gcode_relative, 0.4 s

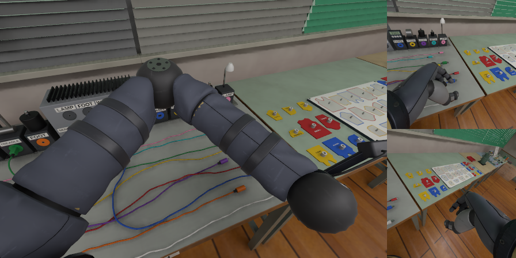R 429 -382 1090, 8 24 -97, 94 -34 0, 13, tips 15 27 125, 15 67 126, 7 43 74, -10 40 66, -22 39 60. L 451 -126 933, 42 -48 -77, -75 -66 0, 13, tips 15 -27 124, 15 -67 125, 6 -43 74, -10 -40 66, -22 -39 60. Base. Head 20 43. Camera 128 28 1296, 69 25 -68, 34 -94 0

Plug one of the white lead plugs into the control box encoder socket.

T1 G91 G1 X0.0 Y0.0 Z0.0 A0.0 B0.0 C0.0 S13.0
T2 G91 G1 X-0.4 Y0.6 Z-63.4 A0.0 B0.0 C0.0 S13.0
